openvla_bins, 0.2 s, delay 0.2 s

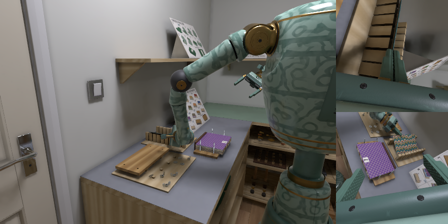R 453 -135 1217, -81 56 -17, -57 -68 47, 110. L 14 137 1179, -32 8 94, 20 -97 15, 1. Base. Camera 507, 0 -97 -25

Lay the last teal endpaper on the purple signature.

128 128 128 128 128 128 255 125 108 116 128 128 128 0 128 128 128
